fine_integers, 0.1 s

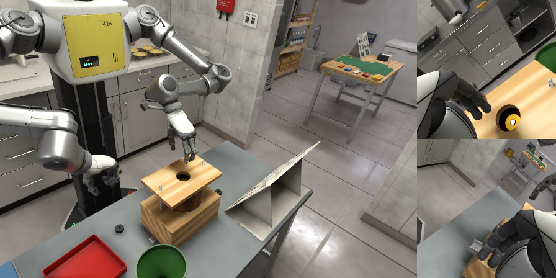R 502 -224 264, 0 0 -100, -18 98 0, 35, tips 14 25 134, 26 77 136, 7 76 135, -11 44 71. L 555 38 298, 0 0 -100, -100 1 0, 68, tips 12 -9 134, 25 -93 135, 6 -92 135, -11 -44 71. Base. Camera 1099 -468 865, -53 64 -56, 72 69 10
50231,-22391,26368,2816,-31268,18,3532,1438,2499,13396,2590,7682,13570,693,7619,13492,-1077,4367,7097,55458,3815,29776,-22089,22297,-26,6765,1176,-887,13389,2524,-9298,13492,639,-9248,13512,-1080,-4351,7143,0,0,0

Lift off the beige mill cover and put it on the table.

50211,-22449,26337,2833,-31259,23,3542,1401,2488,13394,2590,7669,13568,691,7693,13491,-1078,4364,7071,54944,1735,27169,-22239,22170,8,6731,1141,-902,13387,2523,-9228,13492,638,-9261,13515,-1078,-4351,7153,0,-2,-1
